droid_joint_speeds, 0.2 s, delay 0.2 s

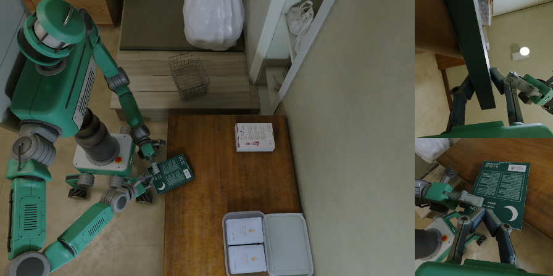R joints 102 80 41 137 38 16 53, 364 -262 560, 45 62 -64, 58 -75 -33, 0. L joints 12 2 118 90 -18 4 -60, 381 -215 506, 49 -87 0, -1 0 100, 23. Torso joints 242. Base. Camera 567 -620 1787, 2 42 -91, 100 6 5

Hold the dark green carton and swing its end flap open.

[-0.40, -0.07, 0.26, -0.09, -0.41, -0.03, 0.32, 1.00, 0.00, 0.00, 0.00, 0.00, 0.00, 0.00, 0.00, 0.87, 0.000, 0.000, 0.000, 0.00]
